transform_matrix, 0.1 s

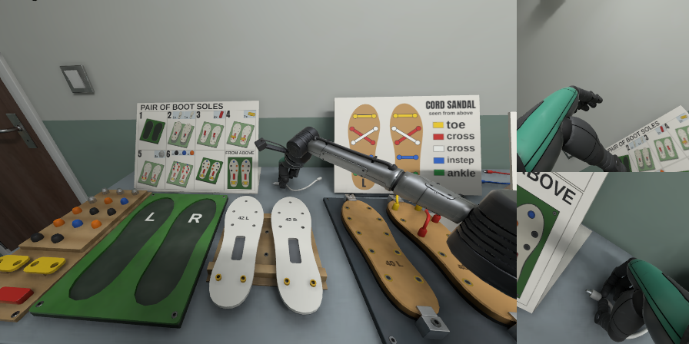R 743 -21 -1, -1 14 -99, 100 1 0, 0, tips 16 38 107, 19 53 108, 7 45 64, -10 42 57, -22 41 52. L 474 236 453, 76 1 -66, -66 0 -76, 96, tips 15 12 123, 21 -106 124, 4 -106 125, -13 -107 122, -28 -104 102. Base. Head 5 10. Camera 233 8 324, 88 8 -47, 8 -100 -3
right matrix: -0.009 1.000 -0.005 0.743 0.990 0.009 0.138 -0.021 0.138 -0.004 -0.990 -0.001; gripper: 0.000; thumb: 0.016 0.038 0.107; index: 0.019 0.053 0.108; middle: 0.007 0.045 0.064; ring: -0.010 0.042 0.057; little: -0.022 0.041 0.052
left matrix: 0.007 -0.655 0.755 0.474 -1.000 -0.004 0.006 0.236 -0.001 -0.755 -0.655 0.453; gripper: 0.096; thumb: 0.015 0.012 0.123; index: 0.021 -0.106 0.124; middle: 0.004 -0.106 0.125; ring: -0.013 -0.107 0.122; little: -0.028 -0.104 0.102
base: 0.000 0.000 0.000
head: 0.085 0.183

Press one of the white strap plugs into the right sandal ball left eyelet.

right gripper: 0.010; thumb: 0.018 0.029 0.108; index: 0.018 0.065 0.108; middle: 0.007 0.044 0.070; ring: -0.010 0.040 0.065; little: -0.021 0.039 0.059
left matrix: 0.006 -0.655 0.755 0.474 -1.000 -0.005 0.004 0.236 0.001 -0.755 -0.655 0.454
base: 0.000 0.000 0.001
head: 0.083 0.184
